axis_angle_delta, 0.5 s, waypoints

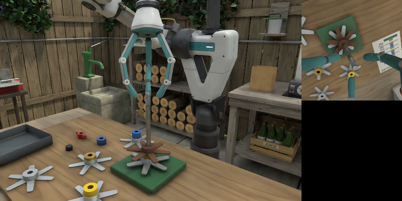R 497 119 228, 19 18 -96, 71 66 26, 54, tips 0 -33 200, 28 17 199, -29 16 200. Base. Camera 873 512 376, -67 -68 -29, -71 70 -1

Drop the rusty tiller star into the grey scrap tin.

position: -0.1 0.1 -14.9; rotation: -0.01 -0.02 -1.00 7.9; gripper: 5.3; thumb: 0.0 0.0 0.0; index: 0.0 0.0 0.0; middle: 0.0 0.0 0.0
base: 0.0 0.0 0.0
